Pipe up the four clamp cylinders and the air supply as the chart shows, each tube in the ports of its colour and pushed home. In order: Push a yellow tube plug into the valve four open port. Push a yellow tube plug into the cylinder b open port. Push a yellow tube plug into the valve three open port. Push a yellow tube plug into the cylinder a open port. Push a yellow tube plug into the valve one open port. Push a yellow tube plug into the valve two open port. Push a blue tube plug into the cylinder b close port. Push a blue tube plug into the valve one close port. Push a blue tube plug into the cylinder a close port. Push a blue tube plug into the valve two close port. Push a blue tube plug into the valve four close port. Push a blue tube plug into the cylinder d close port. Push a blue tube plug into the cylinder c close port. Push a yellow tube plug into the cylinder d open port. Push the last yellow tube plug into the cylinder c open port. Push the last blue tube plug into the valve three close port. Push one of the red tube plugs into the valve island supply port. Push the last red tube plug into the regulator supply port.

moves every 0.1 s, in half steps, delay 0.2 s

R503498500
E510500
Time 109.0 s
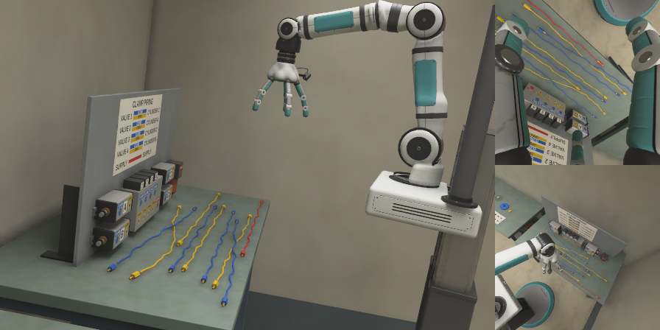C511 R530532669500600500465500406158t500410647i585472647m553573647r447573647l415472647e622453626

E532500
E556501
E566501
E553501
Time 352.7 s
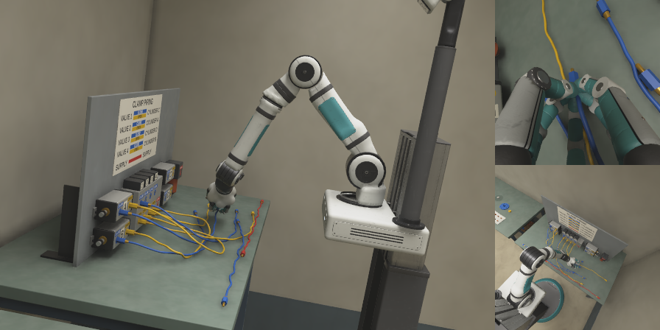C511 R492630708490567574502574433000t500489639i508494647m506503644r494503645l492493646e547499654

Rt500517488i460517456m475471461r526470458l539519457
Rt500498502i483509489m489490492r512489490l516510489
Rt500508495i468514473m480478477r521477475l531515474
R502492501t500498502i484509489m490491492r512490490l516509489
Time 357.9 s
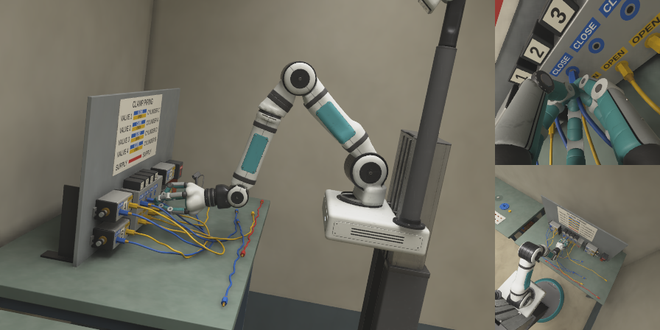C511 R446617645403525503523593471000t500492639i508494647m505504645r493503646l492494647e540505644

R476498504
R478498504
hold
hold
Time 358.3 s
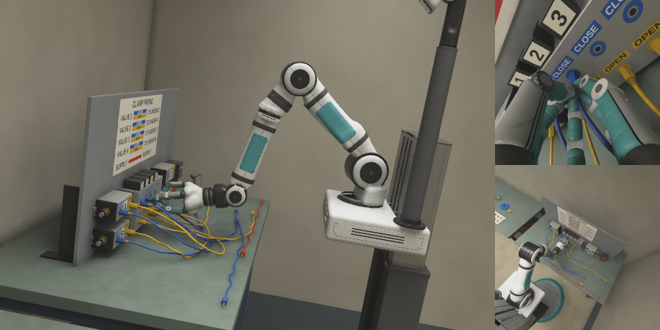C511 R445617645403525504523593471000t500492639i508494647m505504645r493503646l491494647e539505644

R481498505t500513490i462516461m477472465r525471463l538517461
R483498505t500501499i480509482m488487485r514487483l520510482
R485498504t500487506i506501497m504508499r498509498l494502497
R488498503t500482508i516496500m510517502r491517501l484498500
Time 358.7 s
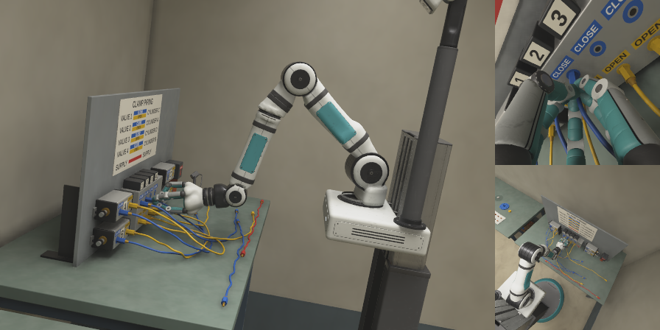C511 R445617645403525503523593471000t500492639i508495647m505504645r493503646l491494647e539505644

Rt500480509i518495501m511517503r491519502
Rt500490504i516495502r492515503l486497503
Rt500498501i506498501m503505501r497506501l494499501
Rm500501500r500501500l498500500
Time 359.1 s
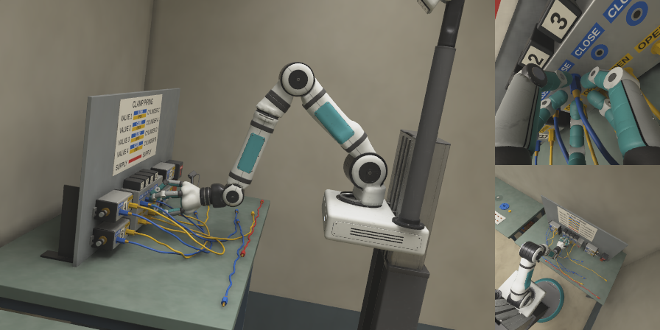C511 R443617646403525504523593471039t500473647i526491646m516522647r484522647l476492647e539506644

Rm499499500r501498500
Ri499501500l501500500
hold
hold
hold
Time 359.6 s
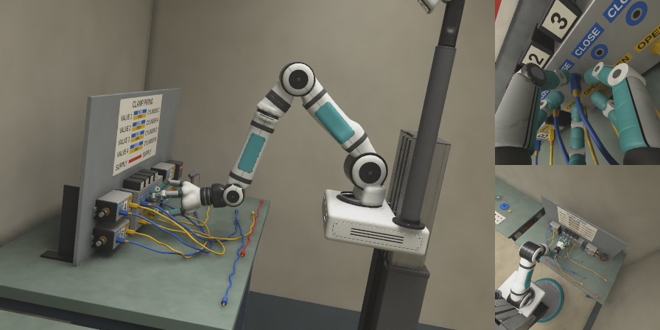C511 R443617646403525504523593471036t500474647i525492647m515521647r485521647l475492647e539506644

R509494502
R515492502
R523490500
R529488498
R534478501
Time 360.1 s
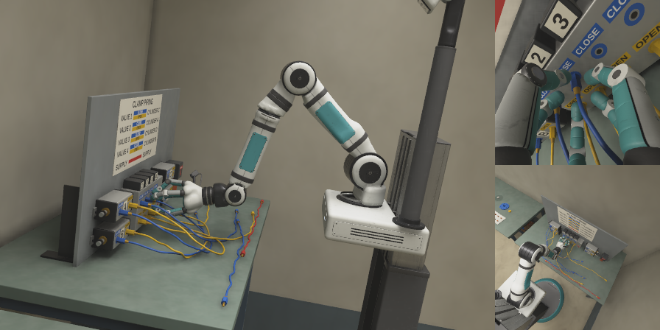C511 R447615645403525504523593471036t500474647i525492647m515521647r485521647l475492647e541504644

R538468504
R537454506
R538444508
R548442516497502497500
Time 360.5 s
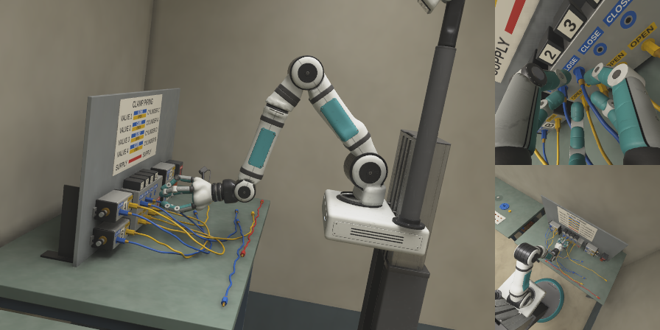C511 R453609646403525504523593471036t500474647i525492647m515521647r485521647l475492647e548498644

R560448529494506493500
R561462556486514481500
R554478583479522468500
R543490598473530462500
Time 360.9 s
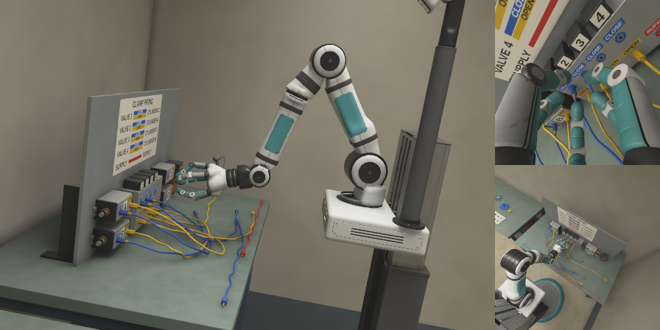C511 R466599655407535508529588462036t500474647i525492647m515521647r485521647l475492647e566486646

R534498603469534456500
R524504601468536453500
R519510601468538451500
R512516598467540449500
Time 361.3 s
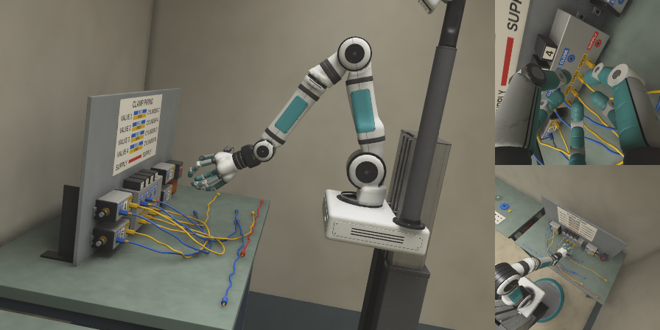C511 R473600677426565518541564436036t500474647i525492647m515521647r485521647l476492647e582481650

R509522595469540448500
R505528588472536452500
R503532580476532457500
R498538567481530460500
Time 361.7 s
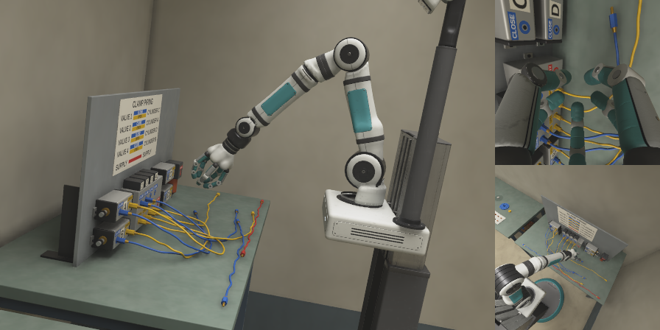C511 R476605694456588517539536415036t500474647i525492647m515521647r485521647l476492647e575483655

R495546559483526461500
R493554550484522463500
R490560540485520467500
R488558526490514478500
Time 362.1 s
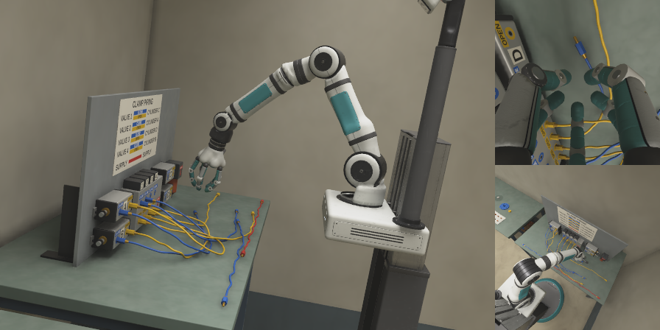C511 R475616706486599509528513405036t500474647i525492647m515521647r485521647l476492647e559493666

R491548513494506487500
R497526505
hold
R502498499
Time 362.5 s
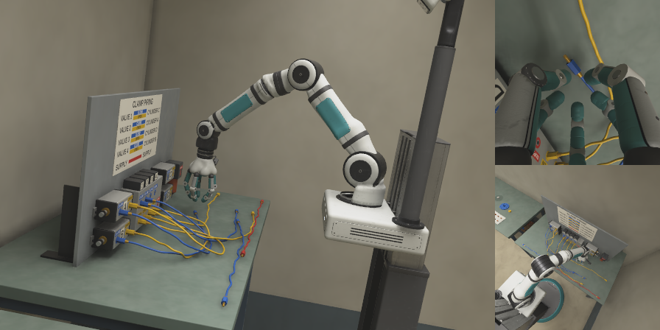C511 R474626710499600504523504403036t500474647i525492647m515521647r485521647l476492647e548502672

hold
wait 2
R500498500
R499498498
hold
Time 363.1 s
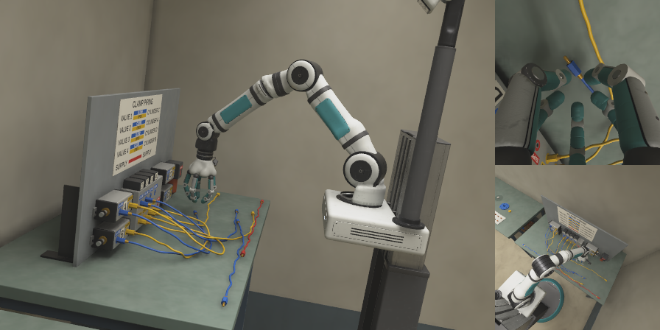C511 R474626710498600504523505403036t500474647i525492647m515521647r485521647l476492647e548503671

hold
hold
Rt500491500i498500500m499498500r501499500l501500500
hold
Rm499499500
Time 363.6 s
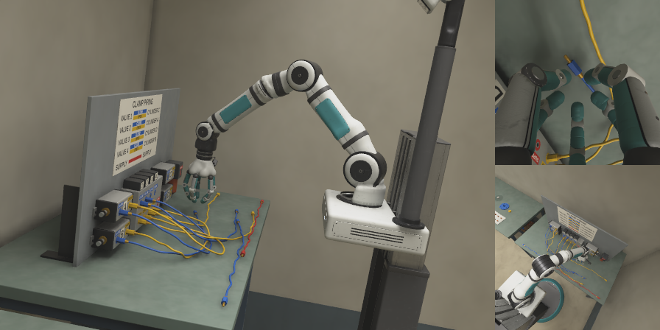C511 R473626710498600504523505403037t500472647i525492647m515521647r485521647l476492647e548503671

hold
hold
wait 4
R502522499
R502544499502500499500
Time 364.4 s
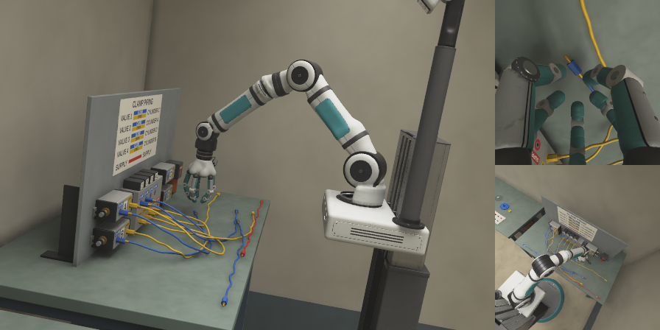C511 R473626710498600504523505403040t500465647i523492647m514520647r486520647l476492647e548503671

R502548499
R501538498
R502528499500500500500
R502518499
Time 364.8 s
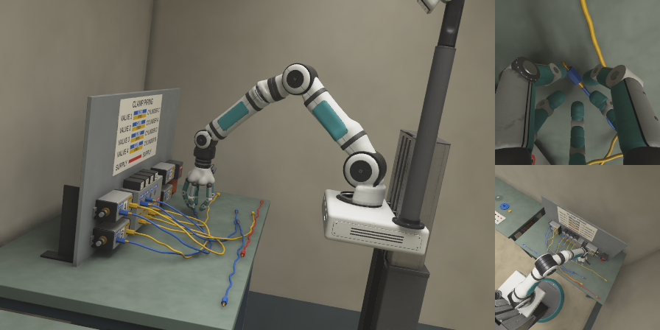C511 R473636710499600505523505403040t500465647i523492647m514520647r486520647l476492647e545507673

R502512499
R502510499
R502506499t500501499
hold
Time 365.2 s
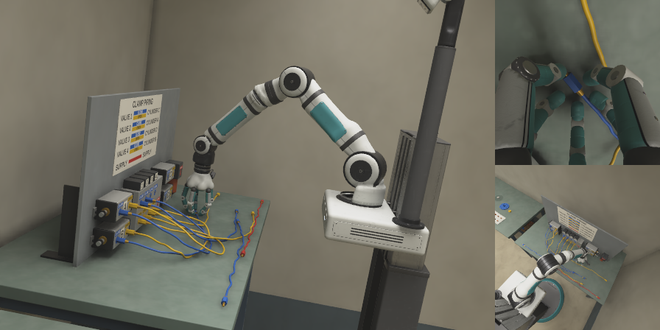C511 R473639710499600505523505403040t500465647i523492647m514520647r486520647l476492647e543509674

Rt500502499
Rt500502499
hold
hold
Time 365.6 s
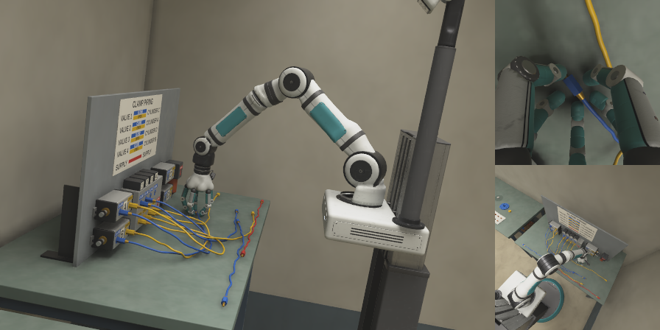C511 R473639710499600505523505403039t500466646i523492647m514520647r486520647l476492647e543509674

Rt500501500
Rt500500501
Rt500499501i496501500m498496500r502497500l504502500
Rt500499501
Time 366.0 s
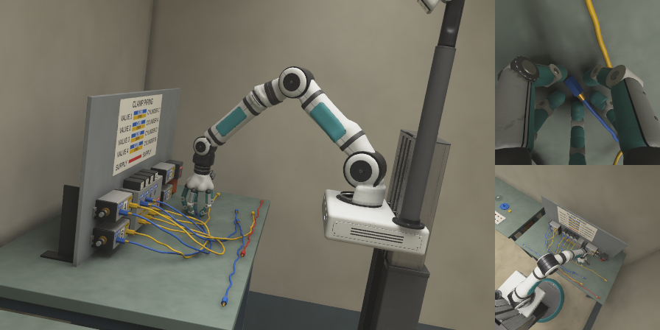C511 R473639710499600505523505403039t500466646i523492647m514520647r486520647l476492647e543509674

Rt500499501i496501500r502497500l504502500
Rt500498501i496501500m497497500r502497500l504501500
Ri497501500m497497500r503497500
Rt500499500m497497500r503497500
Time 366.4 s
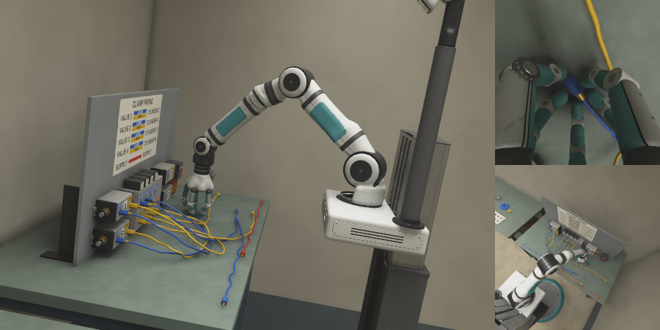C511 R473639710499600505523505403034t500465647i519494647m511516647r488516647l481494647e543509674

Rt500499499m497496500r502497500
Rt500500498r502497500
Rt500501498m498497499
Rt500502498m498496498r502497499
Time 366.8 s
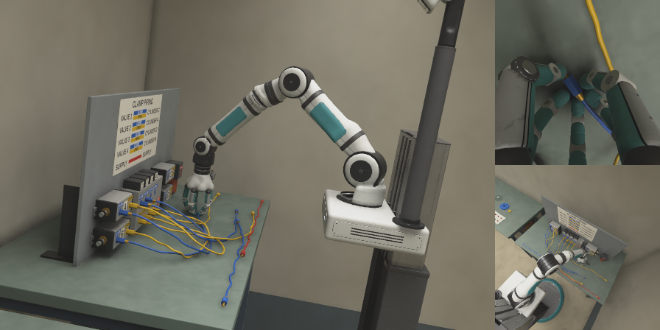C511 R473639710499600505523505403029t500465646i517494647m509513648r490513647l483494647e543509674

Rt500503499m497495497r504495498
Rt500504501m496495497
Rt500504502m496496497r505495498
R502498499509500502500t500497502i497501500m499501500r501500500l504501500
